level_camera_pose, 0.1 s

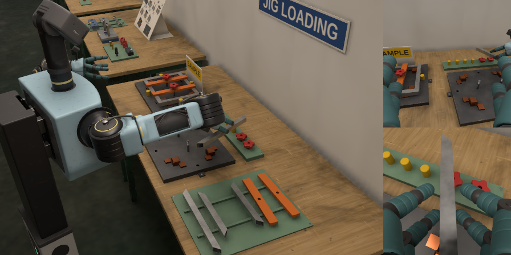R 98 843 1335, 55 64 53, 70 -1 -72, 29, tips 19 -22 131, 19 23 131, -19 17 132, -19 -15 132. L -390 654 1525, 97 12 20, 20 -1 -98, 112, tips 19 66 131, 19 -66 131, -19 -66 131, -19 66 131. Base. Camera 966, -2 54 84, 100 4 0
R525711584555564553570499428029t500500500i500500500m500500500r500500500 L403663631597512520520499402112t500500500i500500500m500500500r500500500 B500500500

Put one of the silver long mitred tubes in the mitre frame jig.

R507711591533564569590500457029m500490497r500509497
